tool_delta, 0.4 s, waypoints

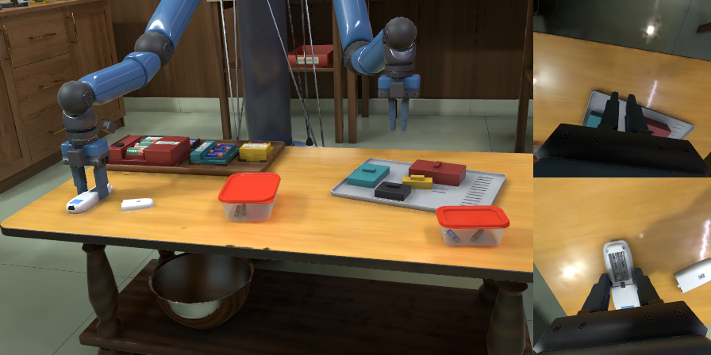R -438 486 1247, 0 100 0, 96 0 -29, 44. L 303 413 1389, 0 100 -3, 95 -1 -32, 16. Base. Camera 505, -2 36 93, 100 6 0

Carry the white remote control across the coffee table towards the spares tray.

R500500422500500500490 B500500500
